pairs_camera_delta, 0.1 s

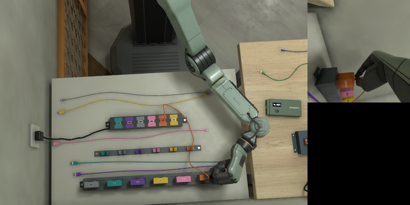R 210 281 1278, -85 36 38, 5 78 -62, 0, tips 13 51 146, 23 67 151, 8 52 81, -14 49 72. Base. Camera 2269, 0 -20 -98

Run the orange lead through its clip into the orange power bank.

position x=+2 y=+0 z=+1 rotation rx=+0.5 ry=+0.0 rz=+0.0 grip=+12 thumb thumb_x=+8 thumb_y=-18 thumb_z=+2 index index_x=-3 index_y=+11 index_z=-2 middle middle_x=+0 middle_y=+0 middle_z=+8 ring ring_x=+0 ring_y=-1 ring_z=+7 | base forward=+0 left=+0 turn_left=+0.0
